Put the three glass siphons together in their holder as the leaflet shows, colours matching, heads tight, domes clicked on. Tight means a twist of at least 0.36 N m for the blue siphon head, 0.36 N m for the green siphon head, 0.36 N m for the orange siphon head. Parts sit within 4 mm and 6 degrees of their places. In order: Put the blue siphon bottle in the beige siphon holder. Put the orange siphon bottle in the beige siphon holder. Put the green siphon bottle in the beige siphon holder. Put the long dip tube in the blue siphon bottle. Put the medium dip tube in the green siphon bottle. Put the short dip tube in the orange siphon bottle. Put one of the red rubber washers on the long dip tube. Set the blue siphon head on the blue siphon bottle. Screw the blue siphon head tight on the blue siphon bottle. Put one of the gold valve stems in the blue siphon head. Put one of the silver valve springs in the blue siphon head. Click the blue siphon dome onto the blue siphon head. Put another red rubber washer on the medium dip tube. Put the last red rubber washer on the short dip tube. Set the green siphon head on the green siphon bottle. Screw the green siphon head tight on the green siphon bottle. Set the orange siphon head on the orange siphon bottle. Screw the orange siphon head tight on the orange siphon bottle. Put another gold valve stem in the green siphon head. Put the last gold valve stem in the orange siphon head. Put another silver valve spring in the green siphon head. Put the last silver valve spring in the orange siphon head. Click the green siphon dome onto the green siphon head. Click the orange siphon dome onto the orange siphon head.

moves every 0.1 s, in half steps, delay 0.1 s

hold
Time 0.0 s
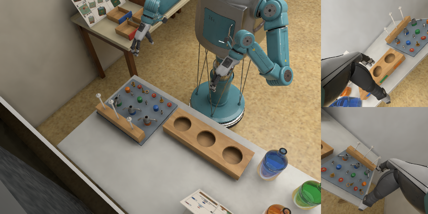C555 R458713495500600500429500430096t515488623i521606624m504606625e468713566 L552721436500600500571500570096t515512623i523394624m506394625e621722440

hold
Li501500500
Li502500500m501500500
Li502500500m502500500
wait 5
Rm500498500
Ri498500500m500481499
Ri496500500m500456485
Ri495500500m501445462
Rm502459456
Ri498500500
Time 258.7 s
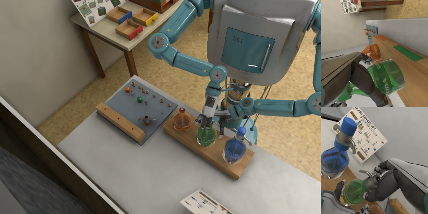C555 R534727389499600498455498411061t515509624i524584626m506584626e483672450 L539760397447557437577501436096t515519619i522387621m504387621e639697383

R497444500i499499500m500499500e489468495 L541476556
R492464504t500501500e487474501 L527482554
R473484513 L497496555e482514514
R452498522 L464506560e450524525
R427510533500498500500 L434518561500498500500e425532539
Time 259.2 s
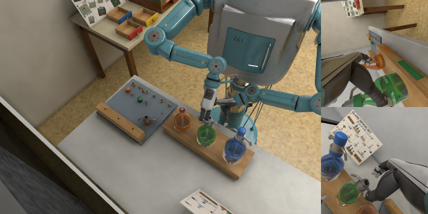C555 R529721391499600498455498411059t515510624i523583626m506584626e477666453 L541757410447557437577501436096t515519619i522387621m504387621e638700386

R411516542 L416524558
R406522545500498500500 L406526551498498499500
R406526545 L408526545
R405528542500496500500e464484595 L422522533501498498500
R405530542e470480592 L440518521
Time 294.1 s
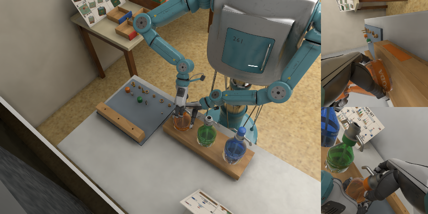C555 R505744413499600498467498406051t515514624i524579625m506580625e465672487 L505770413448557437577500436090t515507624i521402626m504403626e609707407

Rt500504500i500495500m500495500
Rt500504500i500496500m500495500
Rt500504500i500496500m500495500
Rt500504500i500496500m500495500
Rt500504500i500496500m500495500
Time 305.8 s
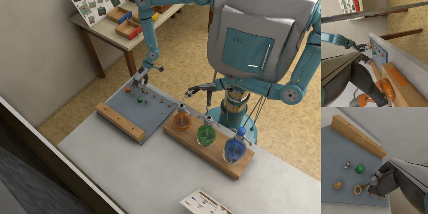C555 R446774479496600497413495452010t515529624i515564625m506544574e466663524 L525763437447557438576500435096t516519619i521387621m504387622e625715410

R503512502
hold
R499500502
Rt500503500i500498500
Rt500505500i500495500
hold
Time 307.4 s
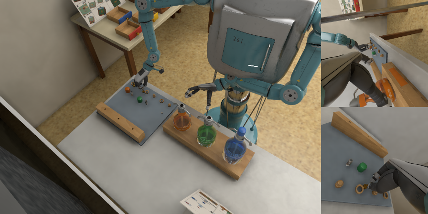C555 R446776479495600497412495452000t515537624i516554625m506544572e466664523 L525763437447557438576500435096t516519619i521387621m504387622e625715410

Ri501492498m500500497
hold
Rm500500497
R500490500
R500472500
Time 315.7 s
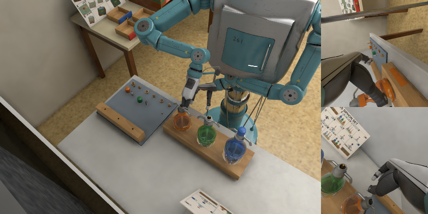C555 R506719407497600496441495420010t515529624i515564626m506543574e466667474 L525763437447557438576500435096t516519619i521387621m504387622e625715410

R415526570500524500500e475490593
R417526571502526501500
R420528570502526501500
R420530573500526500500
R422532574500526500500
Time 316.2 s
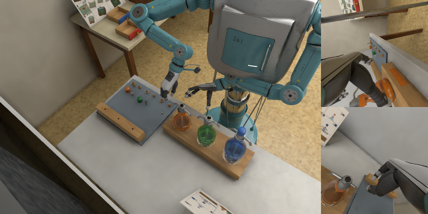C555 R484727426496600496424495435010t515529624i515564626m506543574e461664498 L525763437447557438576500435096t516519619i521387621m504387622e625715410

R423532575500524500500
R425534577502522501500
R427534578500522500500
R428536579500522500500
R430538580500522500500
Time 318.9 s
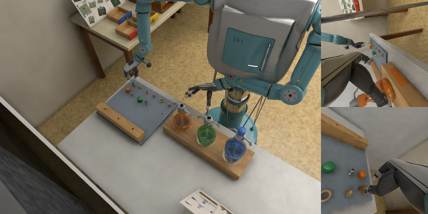C555 R430771492495600499403495476010t515529624i515564626m506543574e467659528 L525763437447557438576500435096t516519619i521387621m504387622e625715410

R500532500
R500520500
R500510500
hold
hold
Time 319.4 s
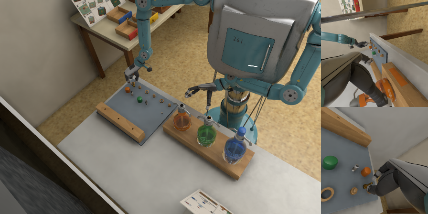C555 R430776492495600499403495477010t515529624i515564626m506543574e467663525 L525763437447557438576500435096t516519619i521387621m504387622e625715410

Rt500503500i500496500
Rt500505500i500494500
Rt500505500i500494500
Rt500505500i501493500
Rt500504500i501493500
Rt500504500i501493499
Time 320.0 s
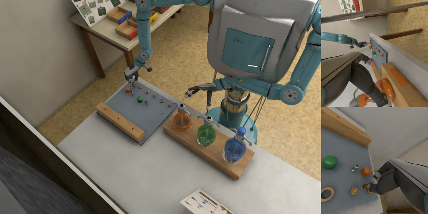C555 R430776492495600499403495477000t515536624i516556626m506543574e467663525 L525763437447557438576500435096t516519619i521387621m504387622e625715410

Rt500505500
Rt501503499i501495499
Rt501506498i501493498m500500497
hold
Rt500507498i501492498m500500497
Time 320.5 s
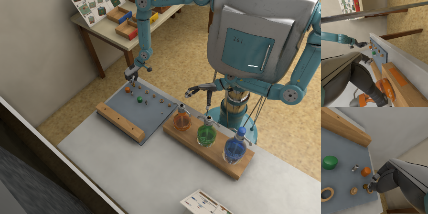C555 R430776492495600499403495477000t515537625i516553626m506543573e467663525 L525763437447557438576500435096t516519619i521387621m504387622e625715410

Rm500500497
hold
Rt501507498m500500497
R500492500
R500476500
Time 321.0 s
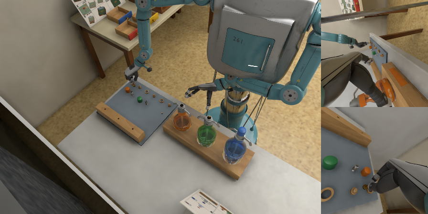C555 R430776492495600499403495477000t514536625i517552626m506544569e467663525 L525763437447557438576500435096t516519619i521387621m504387622e625715410

R505460489498498499500i501495499m500501498
R515448469
R527442446500496500500
R537442428500494500500
R545442417500494500500
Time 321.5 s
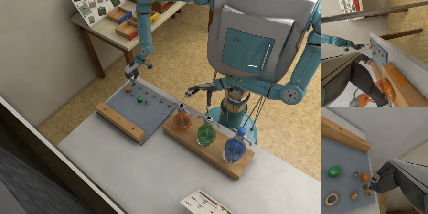C555 R434764485495600499403495475000t515536625i517553626m506544566e467655529 L525763437447557438576500435096t516519619i521387621m504387622e625715410

R549444415500492500500
R552446414500492500500
R555448414500490500500
R558448413500490500500
R559450415500490500500
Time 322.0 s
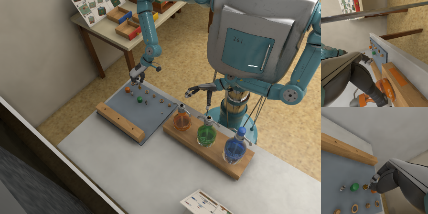C555 R448749462495600498406494467000t515536625i517553626m506544566e465656526 L525763437447557438576500435096t516519619i521387621m504387622e625715410

R560450417500488500500
R561448419500488500500e487518453
R565448421500488500500
R567450420500486500500
R571450426500486500500t502507498
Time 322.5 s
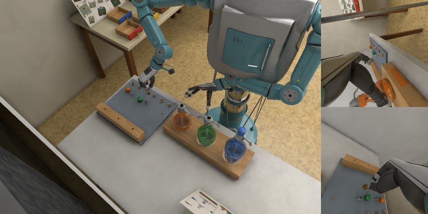C555 R465736441495600498410494458000t515536625i517553626m506544566e462661513 L525763437447557438576500435096t516519619i521387621m504387622e625715410

R573450427500486500500
R575450431501488498500
R576450432501488498500e500516408
R581450435500488500500e506514403
R583450439500488500500e514512399
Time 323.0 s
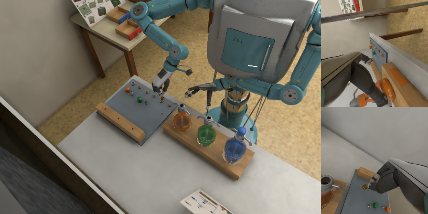C555 R487721421495600497416494446000t515537625i517553626m506544566e462667491 L525763437447557438576500435096t516519619i521387621m504387622e625715410

R582456448500490500500e518510404
R571464460500492500500
R553480474
R529498487
R514508495
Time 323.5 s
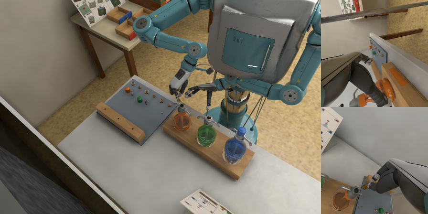C555 R503714412495600497419494441000t515537625i517553626m506544566e467670473 L525763437447557438576500435096t516519619i521387621m504387622e625715410

hold
hold
hold
R500512500
R502524501
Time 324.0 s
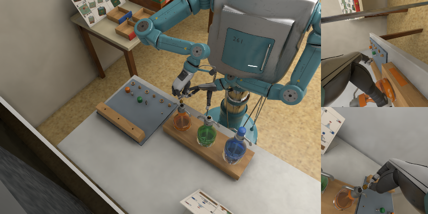C555 R504715412495600497419494441000t515537625i517553626m506544566e468671472 L525763437447557438576500435096t516519619i521387621m504387622e625715410

R502530501
R502528501
R500526503
R502520501
R500518500
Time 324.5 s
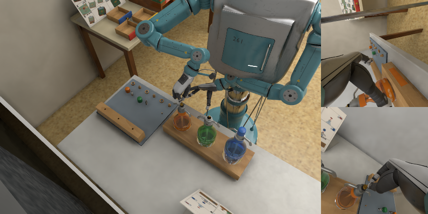C555 R504722412495600497419495441000t515537625i517553626m506544566e469674473 L525763437447557438576500435096t516519619i521387621m504387622e625715410

R500514500
R499508502
hold
R500500500
hold
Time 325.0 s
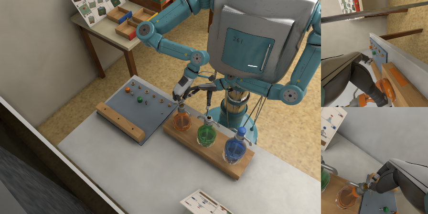C555 R504724412495600497419495441000t515537625i517553626m506544566e469675474 L525763437447557438576500435096t516519619i521387621m504387622e625715410

hold
R500510500
R500520500
R500524500e502504501
R500520500
R500510500
hold
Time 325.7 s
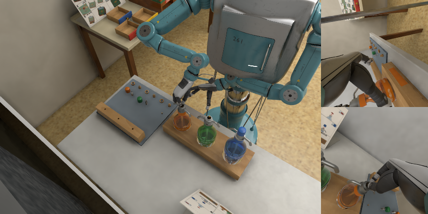C555 R504729412495600497419495441000t515537625i517553626m506544566e469676474 L525763437447557438576500435096t516519619i521387621m504387622e625715410

R500502500
hold
R500500500
Rt501506498i500497499
Rt501494501i500511502m499498511
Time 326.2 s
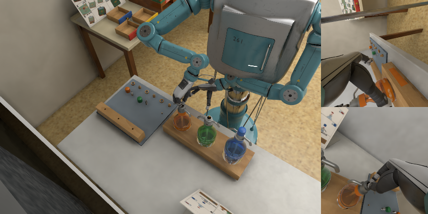C555 R504729412495600497419495441000t515537625i517553626m506544566e469676474 L525763437447557438576500435096t516519619i521387621m504387622e625715410

Rt500479503i501530503m498509539
Rt498461501i504545499m499537554
Rt499459498i505539497m500561545
Rt500470496i506523496m502553521
Ri504511497m502526504
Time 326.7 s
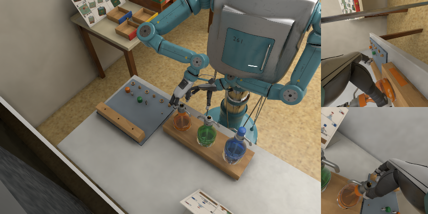C555 R504729412495600497419495441081t515498626i520599626m505587625e469676474 L525763437447557438576500435096t516519619i521387621m504387622e625715410

Rm501511499
hold
hold
hold
R500486500
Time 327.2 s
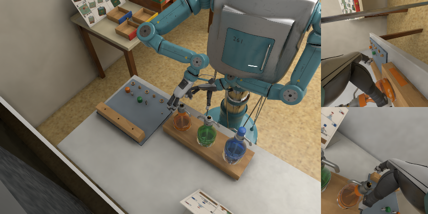C555 R504729412495600497419495441096t515488623i523604625m507606625e469676474 L525763437447557438576500435096t516519619i521387621m504387622e625715410

R499476502t500506501i501497501m500497500
R491482509t500512501i501491501m500492500
R482498519t500515501i500489500m500488500
R466516537t500513500i500491499m500488500
R451528554500498500500t500512500i500491499m500488500
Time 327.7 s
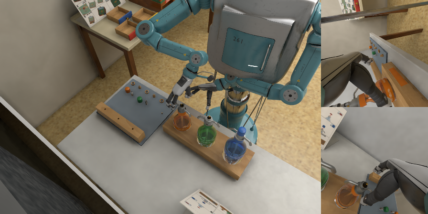C555 R501726415495600497419494441079t515501625i524594626m506597625e467674480 L525763437447557438576500435096t516519619i521387621m504387622e625715410

R438538562t500513500i500488500m500488500e476478594
R432542564t500514500i500487500m500488500e481470598
R428544566t500512500i500488500m500488500e489468598
R428544566t500510500i500488500m500488500e495468593
R429548564t500508500i500489500m500488500
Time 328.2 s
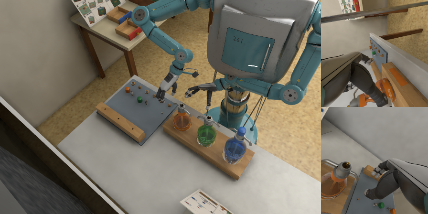C555 R484737431495600497420495441042t515520625i524576625m506578625e463667505 L525763437447557438576500435096t516519619i521387621m504387622e625715410

R428548562t500501500i500498500m500498500
R427550561t501511497i499495499m500495498
R428552559t500499500i500499500m500499500
R430558556t500508498i500494499m500494499
R431562551t499497501i500500501m500500501
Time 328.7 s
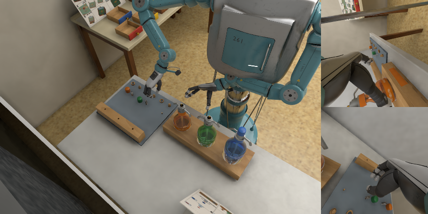C555 R465750447495600497420495441026t516528624i523568625m506569625e464661519 L525763437447557438576500435096t516519619i521387621m504387622e625715410

R438566544t500503500i500499500m500498500
R451566536t501510498i499495499m500495499
R473556520t500498501i500501500m500499500
R489540509i500502501
R497520500i501503501
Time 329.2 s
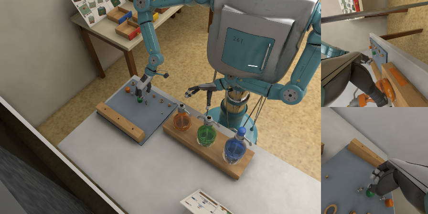C555 R453767456496600497420495441021t515530624i523566625m506566625e465665519 L525763437447557438576500435096t516519619i521387621m504387622e625715410

R500506500500498500500t500496500
hold
R500500500500500500500
hold
R500510500
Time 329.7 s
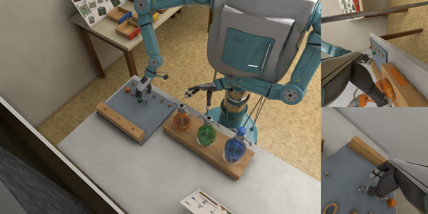C555 R453768456496600497420495440026t515526624i524567626m506567625e465666519 L525763437447557438576500435096t516519619i521387621m504387622e625715410

R500524500e499512484
R502538501500502500500
R500542500
R502540501
R502530501
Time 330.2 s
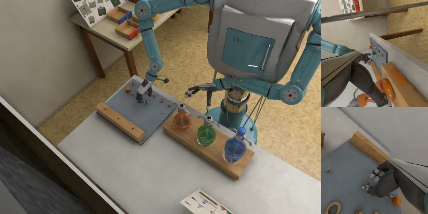C555 R453777456496600497419495441026t515526624i524567626m506567625e466672514 L525763437447557438576500435096t516519619i521387621m504387622e625715410

R500518500
hold
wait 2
Rt500505500i500494500m500496500
hold
Ri500494499m500495500
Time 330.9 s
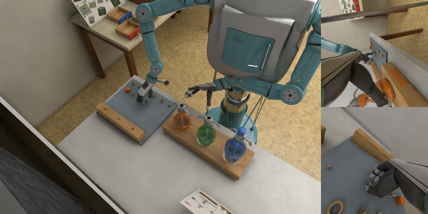C555 R453779456496600497419495441019t515529624i524563626m506564625e466673513 L525763437447557438576500435096t516519619i521387621m504387622e625715410

Rt500504500i500494499m500495500
Ri500495500m500496500
Rt500503500m500495500
Rt500504500i500496500m500495500
Ri500495500m500495500
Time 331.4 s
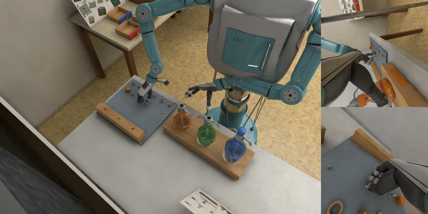C555 R453779456496600497419495441009t515533624i524556626m506557625e466673513 L525763437447557438576500435096t516519619i521387621m504387622e625715410

Rt499500500i500497500m500499500
Rt500504499i499498499m500499499
Rt501509497i498497498m500497498
Rt501512496i498497498m499496497
Rt501510497i499496498
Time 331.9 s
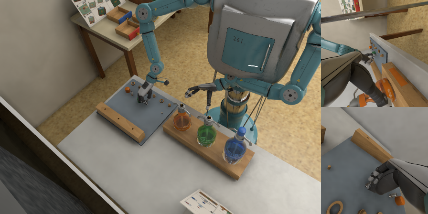C555 R453779456496600497419495441006t515535624i524555625m506556625e466673513 L525763437447557438576500435096t516519619i521387621m504387622e625715410

Rt501510497i499494498m500495498
hold
hold
R500482500
R500462500
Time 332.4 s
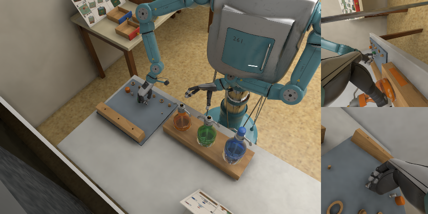C555 R453779456496600497419495441006t515535624i524555625m507556625e466672514 L525763437447557438576500435096t516519619i521387621m504387622e625715410

R502438497500498500500
R508422489500496500500
R516410475500494500500
R526408464500490500500
R536410454500488500500
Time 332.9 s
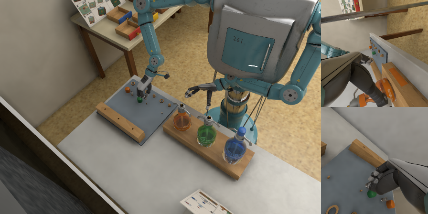C555 R455760452495600497421494438006t515535624i524555625m507556625e465661521 L525763437447557438576500435096t516519619i521387621m504387622e625715410

R543416447501488498500
R548422441501488498500
R553428437500486500500
R558432433500486500500e489502465
R562436434498486499500e488502452
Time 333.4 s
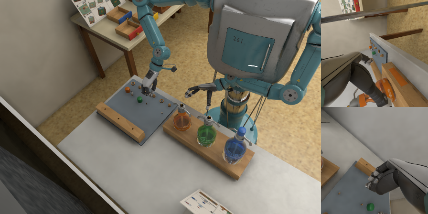C555 R469737436496600496430495429006t515535624i524555625m507556625e463659517 L525763437447557438576500435096t516519619i521387621m504387622e625715410

R565442434500486500500
R568446433500484500500
R571448433500484500500
R572450434500484500500
R577454435500484500500
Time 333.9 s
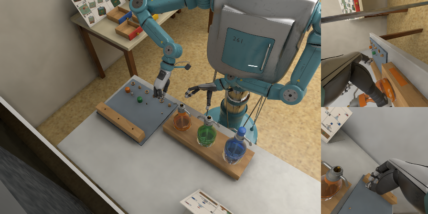C555 R488722419496600496441494420006t515535624i524555625m507556625e461662499 L525763437447557438576500435096t516519619i521387621m504387622e625715410

R578458436500484500500e506506403
R580460437500486500500e511502399
R582464438501486498500e519500398
R586466439500488497500
R589470441498488499500
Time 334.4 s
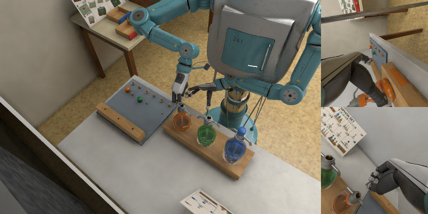C555 R509712402498600496452495413006t515535624i524555625m507556625e465663473 L525763437447557438576500435096t516519619i521387621m504387622e625715410

R591474442500488500500
R590478447500490500500e551498406
R579484456500492500500
R565490468498494499500t502510497
R541500480
